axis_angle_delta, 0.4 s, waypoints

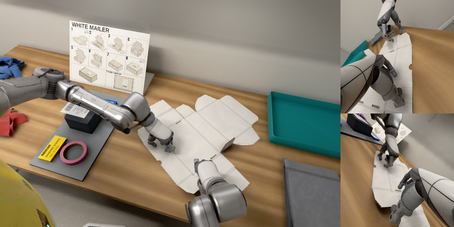R 527 -102 41, 9 14 -99, 53 83 17, 32, tips 14 15 123, 17 81 123, 6 47 81, -11 44 71. L 519 98 4, 0 0 -100, -45 89 0, 22, tips 15 -23 120, 18 -75 121, 7 -47 78, -11 -44 70. Base. Camera 233 -254 754, 45 48 -76, 75 -66 3

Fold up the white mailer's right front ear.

right position: 0.0 2.2 1.8; rotation: 0.92 0.21 -0.34 0.4; gripper: 1.6; thumb: 0.3 1.4 -0.3; index: -0.1 0.0 0.0; middle: 0.0 -0.1 -0.1; ring: 0.0 0.0 0.0
left position: -0.1 0.0 -0.8; rotation: -0.34 0.73 0.59 0.2; gripper: 2.5; thumb: -0.1 0.0 0.2; index: -0.1 -0.5 0.2; middle: 0.0 0.0 0.0; ring: 0.0 0.0 -0.1
base: 0.0 0.0 0.0
